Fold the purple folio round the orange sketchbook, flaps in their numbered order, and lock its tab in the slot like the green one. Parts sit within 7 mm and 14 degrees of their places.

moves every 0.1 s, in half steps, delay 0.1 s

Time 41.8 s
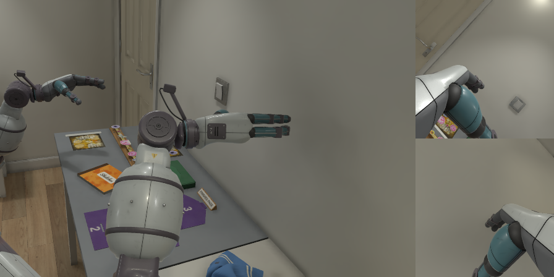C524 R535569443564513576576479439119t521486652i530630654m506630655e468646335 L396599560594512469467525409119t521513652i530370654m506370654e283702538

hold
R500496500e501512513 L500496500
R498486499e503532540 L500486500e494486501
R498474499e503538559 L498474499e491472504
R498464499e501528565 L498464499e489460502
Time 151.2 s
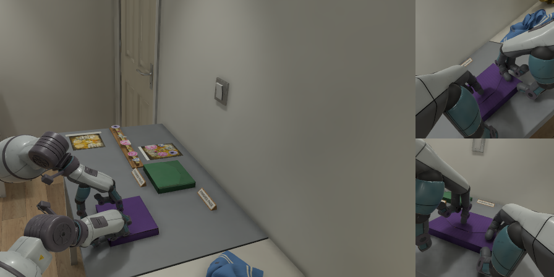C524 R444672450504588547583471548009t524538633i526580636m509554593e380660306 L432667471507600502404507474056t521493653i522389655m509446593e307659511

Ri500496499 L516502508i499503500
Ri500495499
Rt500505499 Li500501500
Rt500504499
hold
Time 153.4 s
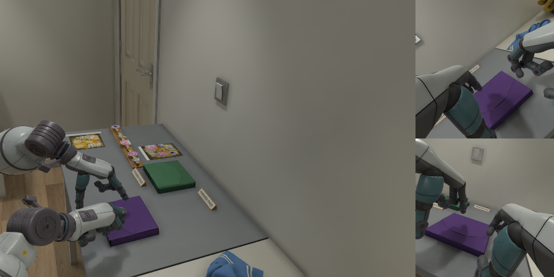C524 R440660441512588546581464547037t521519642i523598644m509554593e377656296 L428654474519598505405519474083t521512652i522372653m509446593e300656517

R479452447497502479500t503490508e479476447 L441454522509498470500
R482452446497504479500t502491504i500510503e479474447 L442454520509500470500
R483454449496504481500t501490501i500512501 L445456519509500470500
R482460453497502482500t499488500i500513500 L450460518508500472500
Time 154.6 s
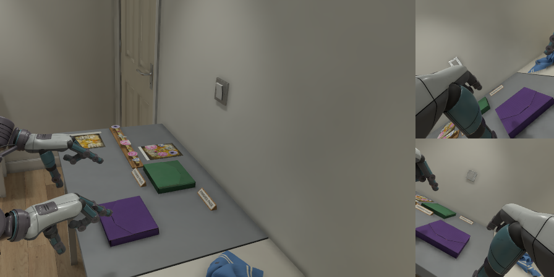C524 R435644422534584542572448546083t522486652i522625654m509554593e369648280 L411638482551585514419553477085t521514652i522371653m509446593e269652522

hold
L499500502
hold
hold
hold
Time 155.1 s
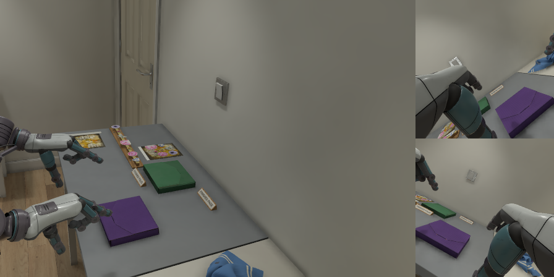C524 R435644422534584542572448546083t522486652i522624654m509554593e369648280 L410638482551585514419553477085t521514652i522371653m509446593e269652522

hold
hold
hold
hold
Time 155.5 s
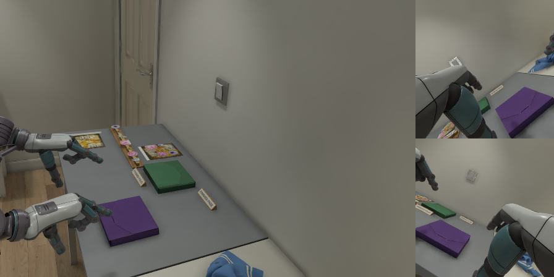C524 R435644422534584542572448546083t522486652i522624654m509554593e369648280 L410638482551585514418553477085t521514652i522371653m509446593e269652522

hold
hold
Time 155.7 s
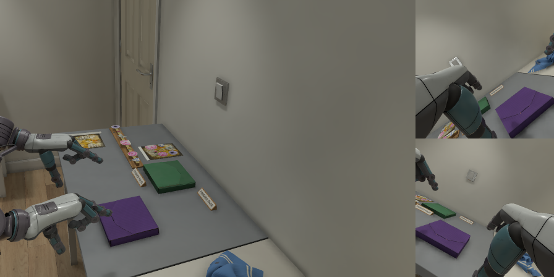C524 R435644422534584542572448546083t522486652i522624654m509554593e369648280 L410638482551585514418553477085t521514652i522371653m509446593e269652522

hold
hold
hold
hold
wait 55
done
